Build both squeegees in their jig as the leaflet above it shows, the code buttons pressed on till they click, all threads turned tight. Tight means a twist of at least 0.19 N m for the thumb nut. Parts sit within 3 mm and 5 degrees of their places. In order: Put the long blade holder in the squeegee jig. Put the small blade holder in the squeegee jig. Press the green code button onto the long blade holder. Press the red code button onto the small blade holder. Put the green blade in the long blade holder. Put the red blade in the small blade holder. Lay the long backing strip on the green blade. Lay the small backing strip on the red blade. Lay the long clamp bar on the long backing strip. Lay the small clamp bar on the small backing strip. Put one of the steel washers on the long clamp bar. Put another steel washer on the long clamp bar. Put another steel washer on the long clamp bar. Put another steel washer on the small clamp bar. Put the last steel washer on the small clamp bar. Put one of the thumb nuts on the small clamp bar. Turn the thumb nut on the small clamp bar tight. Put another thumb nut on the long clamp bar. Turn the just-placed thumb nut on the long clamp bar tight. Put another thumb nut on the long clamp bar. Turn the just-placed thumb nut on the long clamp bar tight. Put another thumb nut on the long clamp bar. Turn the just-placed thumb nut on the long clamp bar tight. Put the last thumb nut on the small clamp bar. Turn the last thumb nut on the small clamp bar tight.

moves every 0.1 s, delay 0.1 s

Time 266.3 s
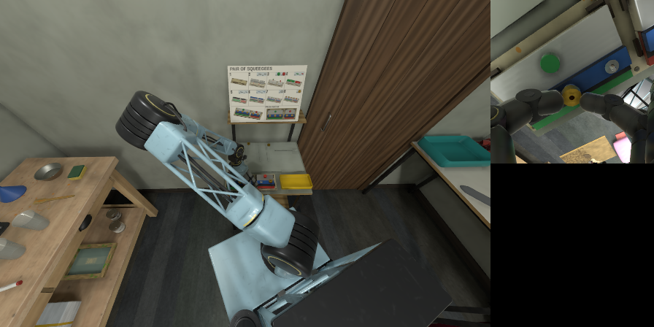C551 R497722393510599494584488447017t500478658i530604673m500518661r470595677e444566337

Rt500498500m500502500
Rt500497500i500509494m500504499r500515492
Ri500512492r500517491
Ri500509493r500517490
Ri500511491m500501500r500515489
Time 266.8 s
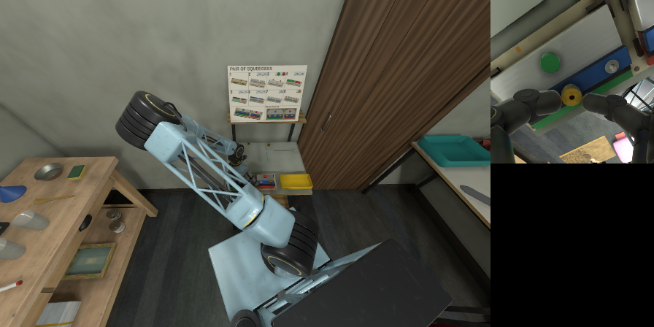C551 R497722393510599494584488447023t500476658i530611668m500522660r470606671e444566337

Ri500510492r500513490
R500500500500488500500i500508493r500510492
R501501500500470500500r500506495
R501501500500459501500
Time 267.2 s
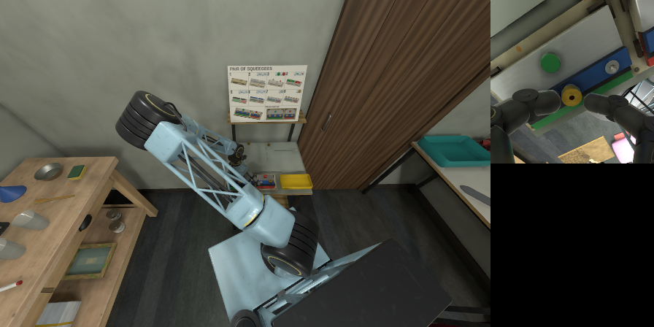C551 R497722393510599495587488452024t500475658i530623659m500523660r470622659e445565337

R501500500500458501500
R501499500500460500500e520481507
R500500500500461500500
R500500499500462500500i500501500
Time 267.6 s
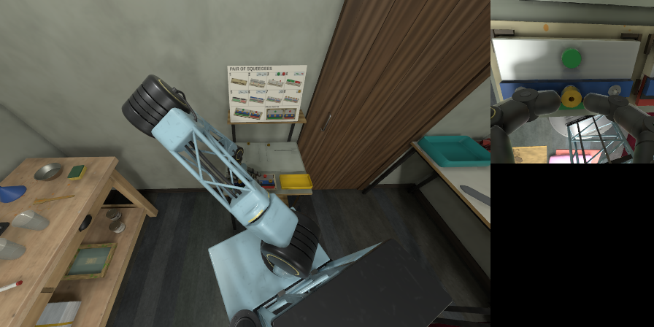C551 R497722393511599501599489508024t500475658i530624657m500523660r470624657e452557340

R501499501500463500500e531480515
R501499500500464501500e534480517
R500500500500465501500
R501500500500467501500
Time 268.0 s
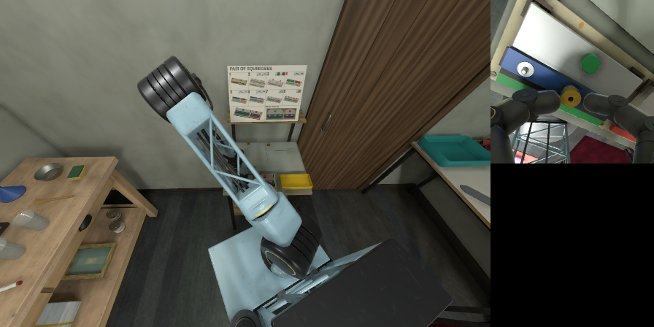C551 R497722393510599506581489558024t500475658i530625657m500523660r470624657e465549346

R501499501500469500500
R501499500500471500500
R500500500500472501500
R500500500500472501500
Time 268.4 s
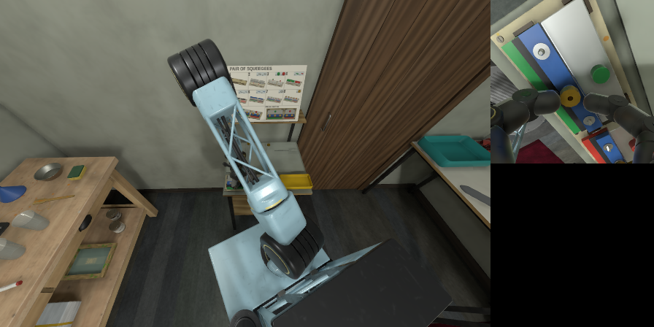C551 R497722393507599510551488585024t500475658i530625657m500523660r470624657e481543354

R501500501500471501500
R499500500500471501500
R500499500500468501500
R501499501499460501500
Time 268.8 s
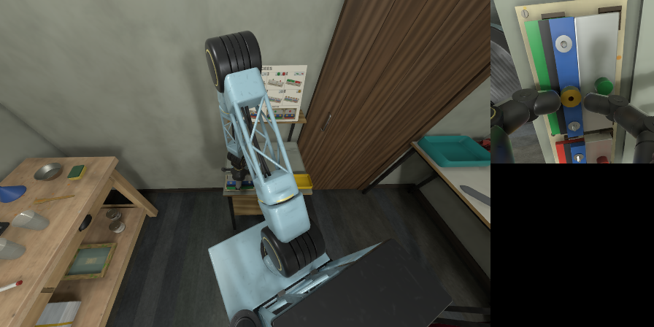C551 R497723393502599512513488598024t500475658i530625657m500523660r470624657e499540363

R501500500499453501500
R500500500500451501500
R500500500500450501500
R500500501500450500500
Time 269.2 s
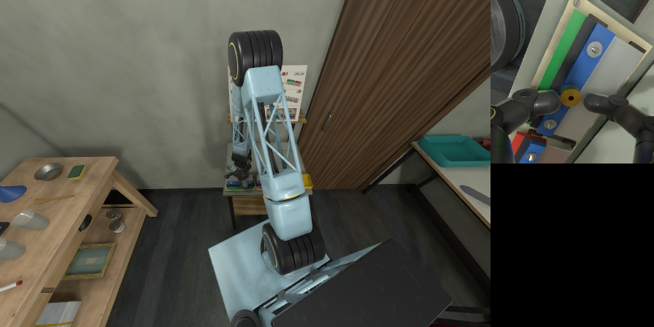C551 R497722393494599510447489584024t500475658i530625657m500523660r470624657e512540367

R500500500500450500500
R501500501500451501500
R501500500499451501500e516503506
R501500500499450500500
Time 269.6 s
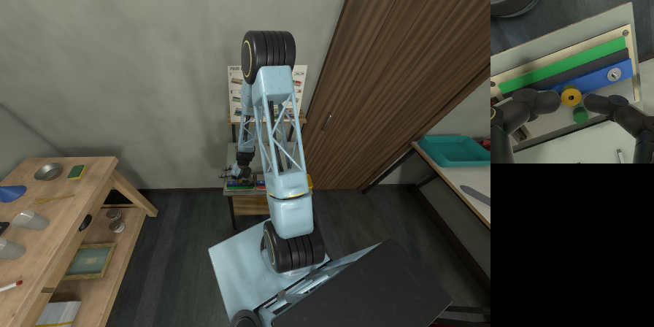C551 R497722393490599505407489536024t500475658i530625657m500523660r470624657e520541370

R498500500500450500500
R499500500500450500500
R501500500499458500500t500503500m500497500
R500500500499477500500t500505500m500495500
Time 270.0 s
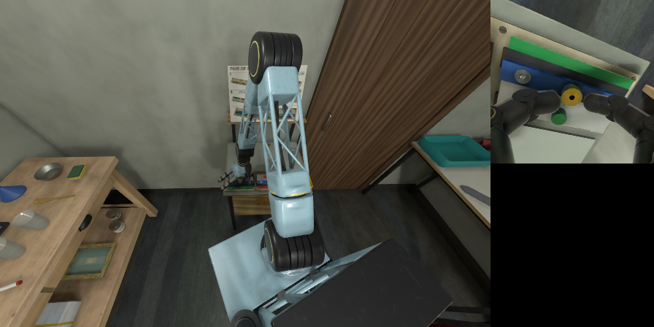C551 R496722393490599495410489457024t500475658i530625657m500523660r470624657e524542372

R500500500500493500500t500505500m500495500
Rt500504500m500495500
Rt500503500m500499500
Rt500500498i500498502m500495497r500499501
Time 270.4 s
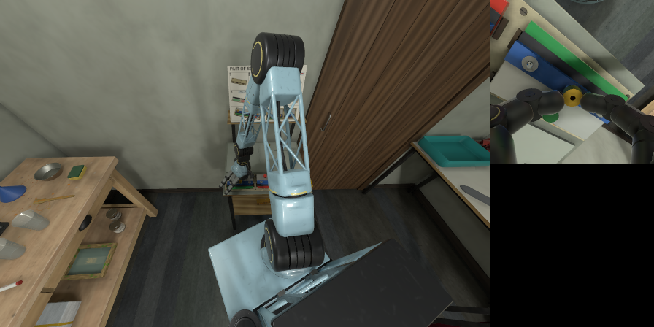C551 R496722393491599493422489439016t500479658i530625657m500519661r470624657e525543373

Rt500503497i500494505m500490495r500493506
Rt500505496i500493506m500486492
R500500500500508500500i500493506m500487493r500492506
R500499500500526500500t500507497i500492506m500486493r500492506
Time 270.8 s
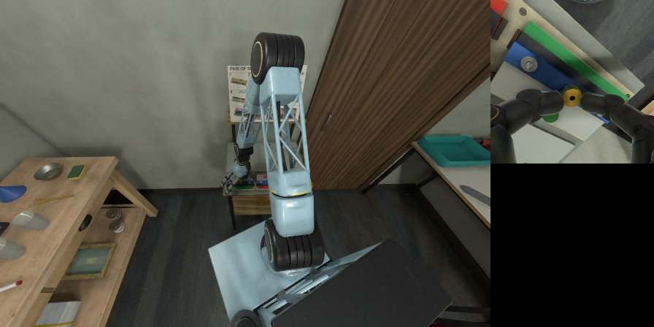C551 R496722393491599493421489439016t500479657i530620661m500519660r470620661e525543373

R500499500500543500500i500492506r500492506
R500499500500550500500i500492506m500487494r500492505
R501499500500550500500t500506497i500492505m500488494r500492505
R501499500500550500500m500489494r500492505
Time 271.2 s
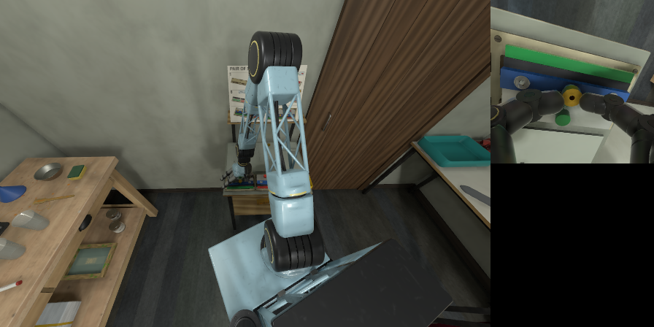C551 R496722393489599497403489477016t500479658i530612667m500518661r470612667e523542371

R500500500500550500500t500505497i500497502m500490494r500492505
R500500499500550500500i500496502m500491495r500492504
R500500499500550500500t500505498r500495502
R500500499500550500500i500497501r500497501
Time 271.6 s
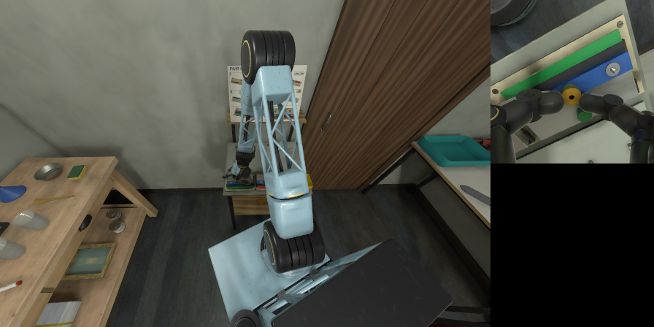C551 R497722394490599506413488547015t500479658i530606671m500517660r470602673e518540369

R499500499500550500500i500497502r500496501
R499500499500550500500i500496502m500492496
R499500499500548499500t500504498
R499500499500542499500i500498500
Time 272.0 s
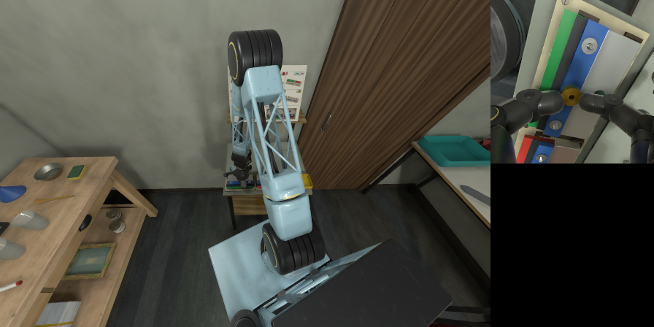C551 R497722393496599511466488593015t500479658i530602674m500517660r470596676e509540366

R499500500500536500500i500498500
R499500500500533500500i500497501
R499500500500532500500e455506481
R498500499500531499500e455508480
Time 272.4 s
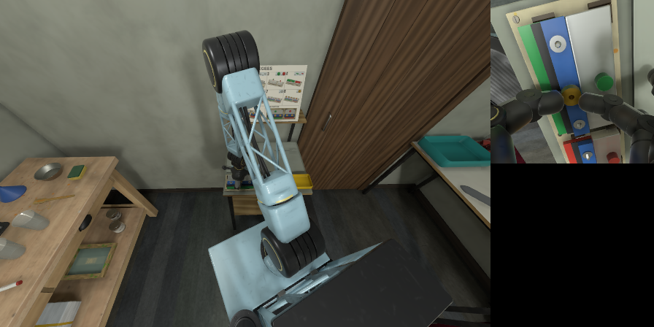C551 R497722393503599511531489595015t500479658i530597675m500517660r470594676e493541360

R500500500500531499500m500493496
R500500500500532499500
R499500500500532499500
R499500499500532499500
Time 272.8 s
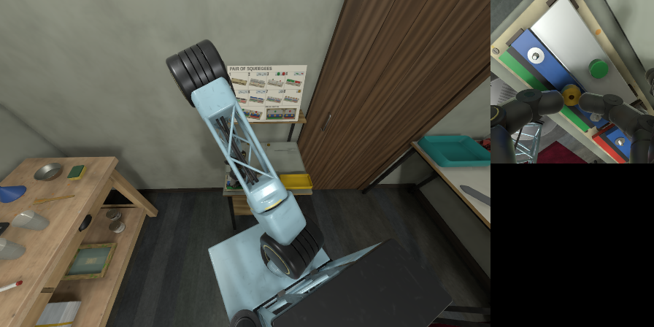C551 R497722393507599508570489571015t500479658i530595676m500517661r470594676e475545352

R500500500500535499500
R500500500500539499500
R500500500500541499500
R500500500500541499500
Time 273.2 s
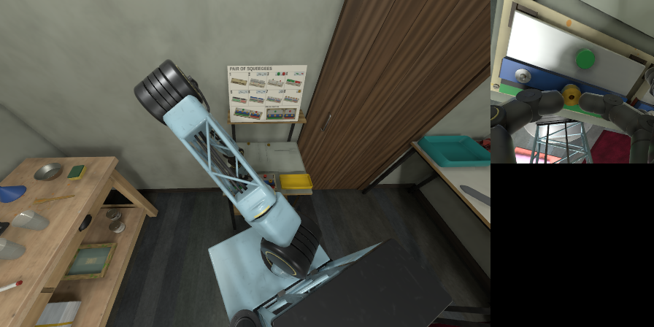C551 R497722393511599503595489528015t500479658i530595676m500517661r470594676e459553343

R500500500500542500500e475522489
R500500500500543500500
R500500500500541499500
R500500500500527499500
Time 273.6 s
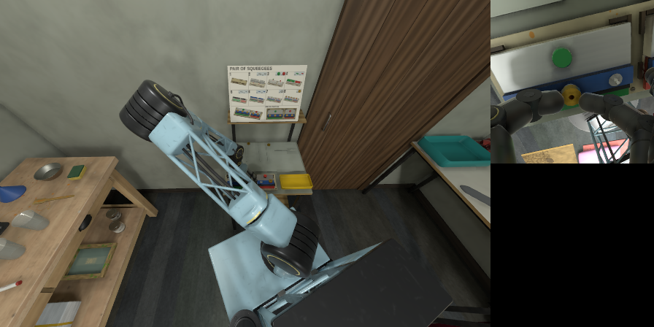C551 R497722393511599497596489476015t500479658i530595676m500517661r470594676e448561339

R500500500500511500500
R500500500500502500500t500505498m500492496
hold
hold
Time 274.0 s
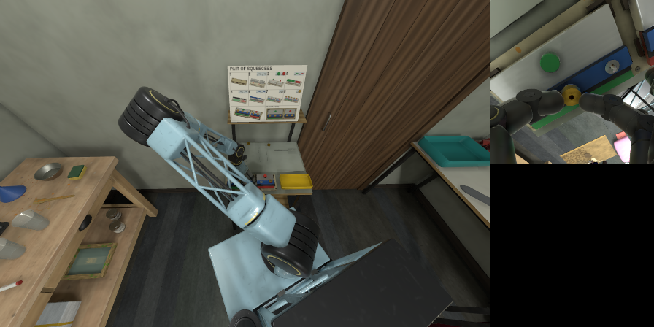C551 R496722393509599494584489446015t500479658i530595676m500517661r470594676e446564338

Rt500504498m500493496
Rt500501500m500497499
Rt500499500m500501500
hold
Rt500498500
Rt500498500m500502500
Rt500496500i500512494m500505500r500512494
Rt500498500i500517491r500517491
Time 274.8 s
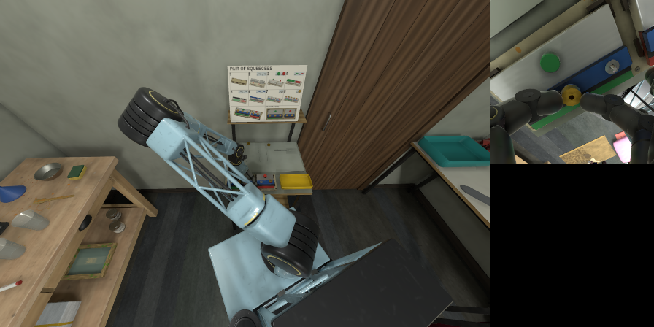C551 R497722393510599494584488447018t500477658i530595676m500519661r470594676e446564338

Ri500517490m500503499r500521488
Ri500516489r500515490
R500500500500498500500i500513490r500512491
R501500500500484500500i500510492r500509493
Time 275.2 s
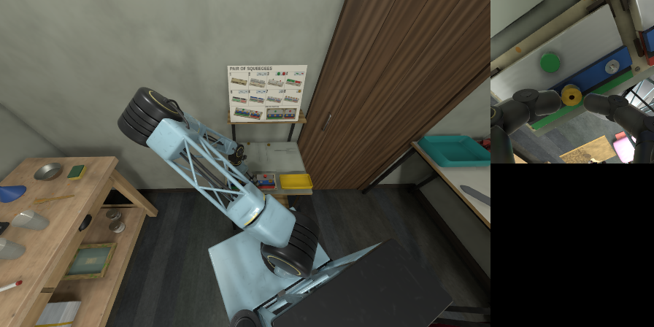C551 R497722393510599494584488447024t500475658i530614666m500523660r470615665e446564338

R501500500500468500500i500506495e510488503
R501500500500459501500
R500500500500458501500r500501499e518482506
R500500500500460500500
